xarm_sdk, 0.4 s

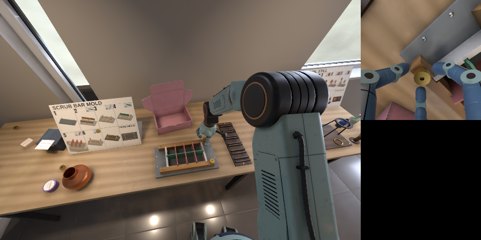R 487 135 71, 0 0 -100, -57 82 0, 42, tips 0 -29 147, 25 14 146, -25 15 146. Base. Head 8 50. Camera 49 221 746, 64 9 -77, 14 -99 0
arm.set_servo_cartesian([487.1, 134.6, 70.9, -179.8, 0.0, -145.0])
arm.set_gripper_position(254)
arm.move_thumb(0.0, -29.1, 146.6)
arm.move_index(25.5, 14.3, 146.4)
arm.move_middle(-25.5, 14.6, 146.4)
base.move(0.0, 0.0, 0.0)
head.move(8.1, 49.9)

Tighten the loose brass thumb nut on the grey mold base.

arm.set_servo_cartesian([487.2, 134.5, 70.8, -180.1, -0.3, -95.5])
arm.set_gripper_position(117)
arm.move_thumb(0.0, -16.4, 146.6)
arm.move_index(15.1, 8.7, 146.4)
arm.move_middle(-15.0, 8.3, 146.4)
